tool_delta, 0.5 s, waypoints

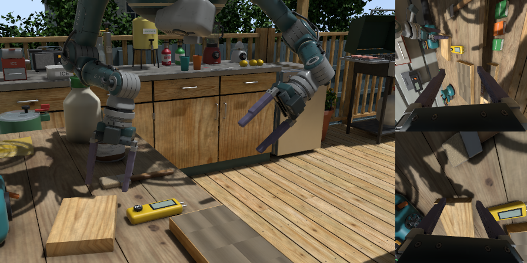R -206 374 816, -19 97 -16, 98 18 -9, 75. L 131 268 851, -71 61 -34, 54 79 30, 80. Camera 431, 0 29 96, 100 -1 0

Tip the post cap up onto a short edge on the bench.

R442506483498505459438 L538459580500502501444
